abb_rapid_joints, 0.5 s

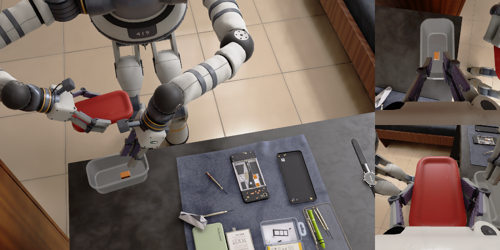R joints 106 68 105 110 132 70 -62, 376 -152 105, -11 76 -64, 99 15 1, 97. L joints 115 9 103 66 97 74 -26, 529 -82 91, 8 -50 -86, -99 -15 -1, 24. Torso joints 359. Camera 1072 2 1035, -54 7 -84, 17 98 -3
T_ROB_R: MoveAbsJ [105.8,68.4,105.4,110.1,132.0,70.4,-62.4], vmax, fine, tool0;
T_ROB_R: g_MoveTo 96.8;
T_ROB_L: MoveAbsJ [114.9,8.8,103.0,65.9,96.8,73.9,-25.8], vmax, fine, tool0;
T_ROB_L: g_MoveTo 24.2;
Set_torso [358.6];

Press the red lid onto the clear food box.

T_ROB_R: MoveAbsJ [107.6,51.9,105.0,83.1,131.3,74.6,-72.9], vmax, fine, tool0;
T_ROB_R: g_MoveTo 80.1;
T_ROB_L: MoveAbsJ [113.2,28.2,107.3,82.2,102.1,75.3,-28.3], vmax, fine, tool0;
